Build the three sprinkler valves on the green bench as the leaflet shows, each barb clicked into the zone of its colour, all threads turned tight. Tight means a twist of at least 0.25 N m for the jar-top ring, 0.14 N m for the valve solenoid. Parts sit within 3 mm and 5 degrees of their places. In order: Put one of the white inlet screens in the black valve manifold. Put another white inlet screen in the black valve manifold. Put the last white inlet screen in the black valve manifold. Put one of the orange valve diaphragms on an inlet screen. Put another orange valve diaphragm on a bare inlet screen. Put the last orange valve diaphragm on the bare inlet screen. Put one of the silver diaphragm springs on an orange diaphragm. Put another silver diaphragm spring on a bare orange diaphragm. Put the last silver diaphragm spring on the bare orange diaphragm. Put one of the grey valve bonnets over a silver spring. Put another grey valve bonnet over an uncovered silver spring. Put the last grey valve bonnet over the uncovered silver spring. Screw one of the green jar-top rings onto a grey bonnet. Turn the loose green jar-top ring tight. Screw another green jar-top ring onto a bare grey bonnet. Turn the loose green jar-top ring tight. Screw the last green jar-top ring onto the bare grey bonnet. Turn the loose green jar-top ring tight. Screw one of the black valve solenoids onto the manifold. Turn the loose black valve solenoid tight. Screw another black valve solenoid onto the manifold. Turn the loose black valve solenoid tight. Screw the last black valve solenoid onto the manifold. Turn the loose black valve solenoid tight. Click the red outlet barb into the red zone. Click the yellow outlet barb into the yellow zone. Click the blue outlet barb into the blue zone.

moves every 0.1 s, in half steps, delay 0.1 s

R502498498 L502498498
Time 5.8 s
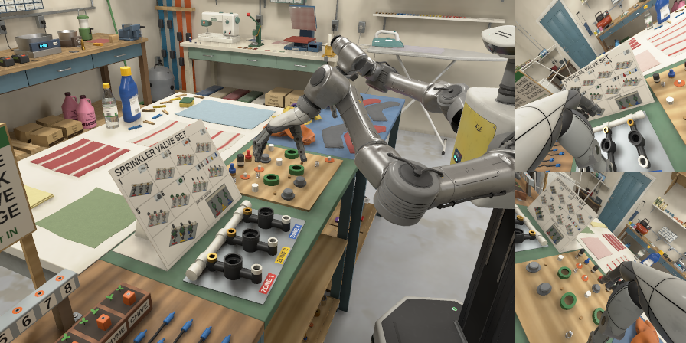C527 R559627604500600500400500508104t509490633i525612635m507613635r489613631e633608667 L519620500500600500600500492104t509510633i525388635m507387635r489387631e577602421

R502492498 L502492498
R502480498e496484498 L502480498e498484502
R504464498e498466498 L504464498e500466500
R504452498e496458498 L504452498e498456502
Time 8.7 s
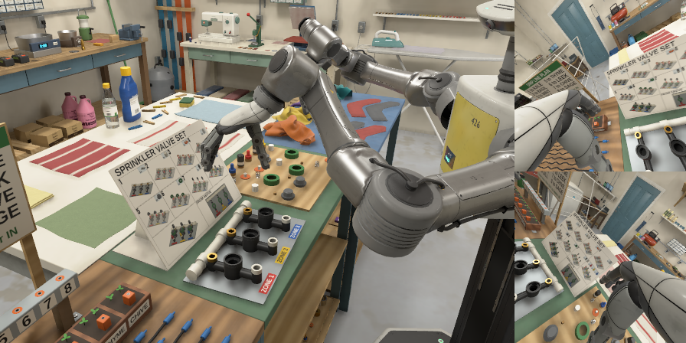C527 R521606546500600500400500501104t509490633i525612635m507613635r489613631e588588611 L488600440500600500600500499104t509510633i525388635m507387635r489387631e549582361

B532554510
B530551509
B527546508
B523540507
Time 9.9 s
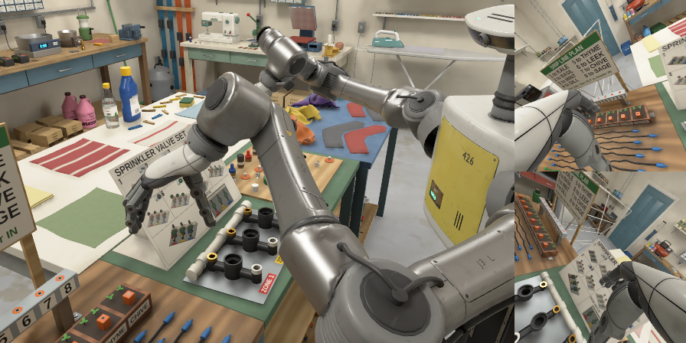C527 R496606501500600500400500497104t509490633i525612635m507613635r489613631e562587572 L467599394500600500600500503104t509510633i525388635m507387635r489387631e533582321

hold
hold
hold
hold
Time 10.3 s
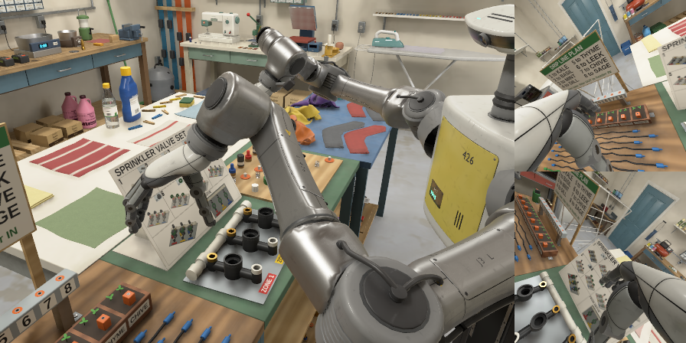C527 R495607501500600500400500497104t509490633i525612635m507613635r489613631e561588572 L467600394500600500600500503104t509510633i525388635m507387635r489387631e533582321

hold
hold
E494502
E472507
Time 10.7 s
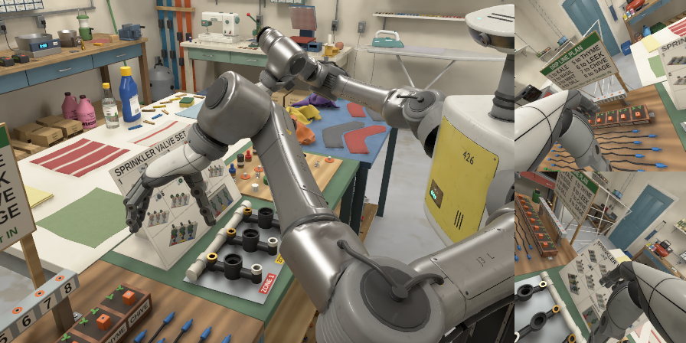C527 R495606501500600500400500497104t509490633i525612635m507613635r489613631e562588572 L467599394500600500600500503104t509510633i525388635m507387635r489387631e533582321

E440515
E407523
E384529
E376531
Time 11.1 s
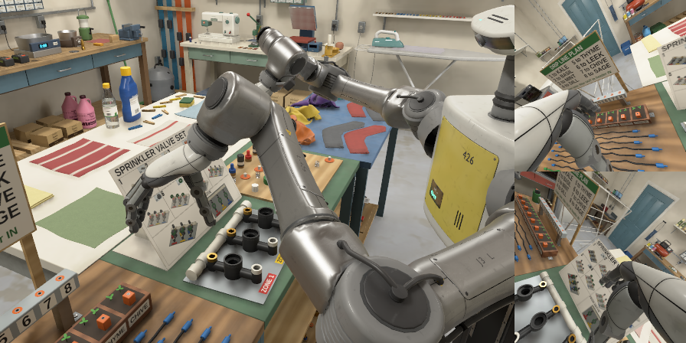C527 R495606501500600500400500497104t509490633i525612635m507613635r489613631e562588572 L467599394500600500600500503104t509510633i525388635m507387635r489387631e533582321

E385528
E409522
E444514
hold
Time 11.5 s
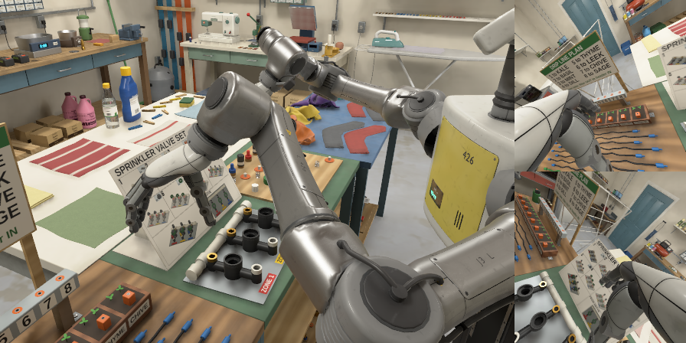C527 R495606501500600500400500497104t509490633i525612635m507613635r489613631e562588572 L467599394500600500600500503104t509510633i525388635m507387635r489387631e533582322

hold
hold
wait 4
Ri499500500m500493500r500499500
Ri496500500m499472494r499479500
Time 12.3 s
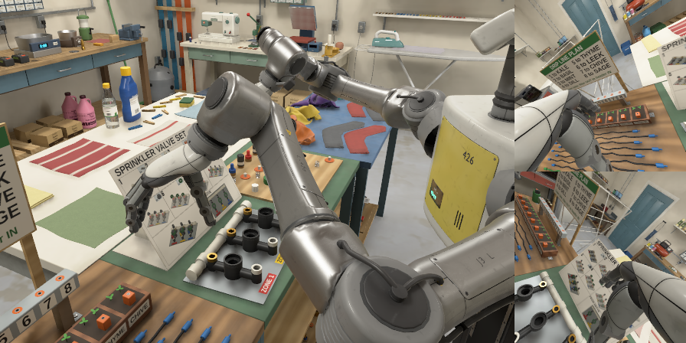C527 R495606501500600500400500497104t509490633i525612635m507613635r489613631e562588572 L467599394500600500600500503104t509510633i525388635m507387635r489387631e533582321

Ri493500500m499446474r499445485
Ri493500499m500444451r500436458
Rm501466457r501455444
Rm501488472r502484456
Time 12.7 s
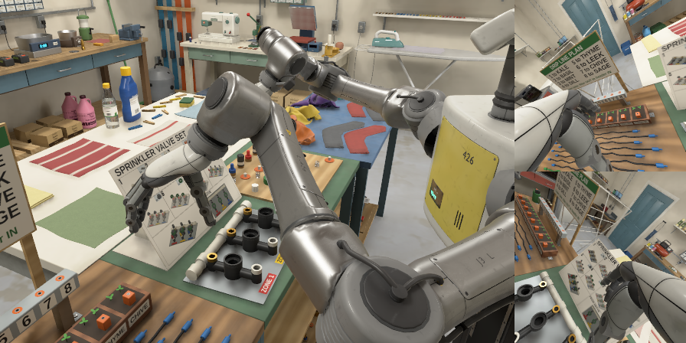C527 R495606501500600500400500497078t509490633i519611635m505559610r488560616e562588572 L467599394500600500600500503104t509510633i525388635m507387635r489387631e533582321

Rr501498480
Rm500499495r501500494
R503496503t501504501i500501500r500500498 L506498495
R505482520500506500500t501507501i499498500 L519498471
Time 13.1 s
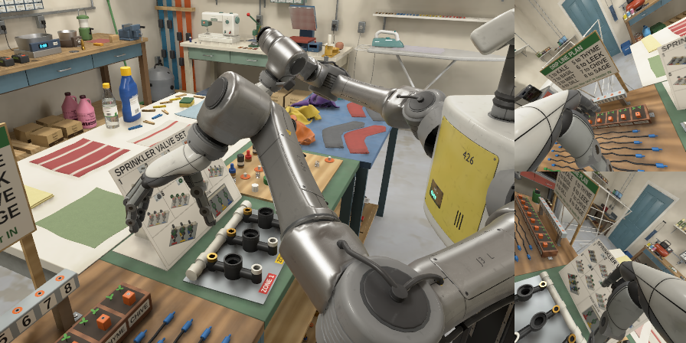C527 R495606501500600500400500497071t509490633i517608636m506547582r489543573e562588572 L467599394500600500600500503104t509510633i525388635m507387635r489387631e533582321

R509470544500514500500t502510501i500494500 L534498446
R514472573500524500500t502510500i500491500 L547498428
R516482595500530500500t502510500i500490500 L553498419
R517492605501532501500t502509500i500490500 L553498417
